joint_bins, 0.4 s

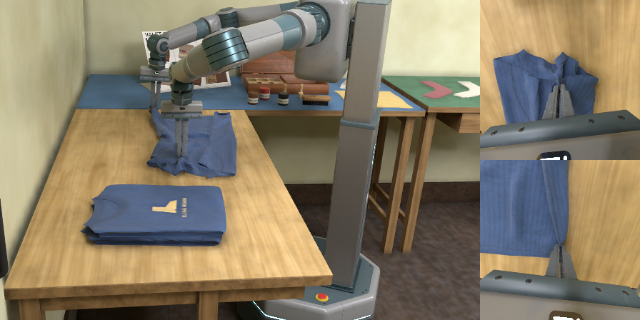R joints 80 6 -98 65 83 -74 -55, 700 28 47, 6 3 -100, 89 45 6, 4. L joints 88 79 -115 127 72 -69 -12, 402 432 51, 0 0 -100, 90 44 0, 5. Torso joints 744. Base. Camera -289 2004 710, 28 -89 -37, -95 -32 5

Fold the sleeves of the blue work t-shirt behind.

128 128 128 128 128 128 128 12 118 124 125 126 118 137 134 0 128 128 128 128
